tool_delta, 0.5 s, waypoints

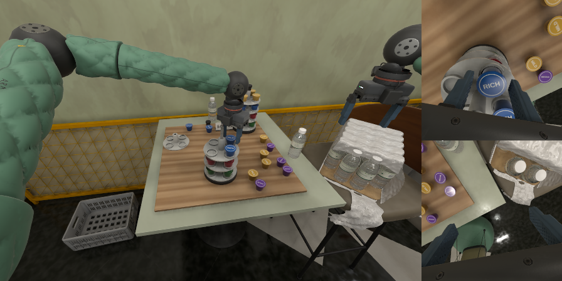R 476 265 459, 0 100 0, 99 0 -14, 110. L 79 388 548, 0 100 0, 78 0 -62, 54. Base. Camera 566, 0 59 81, 100 0 0

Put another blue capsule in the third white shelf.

R500500500500500500500 L516486472500500498500 B500500500
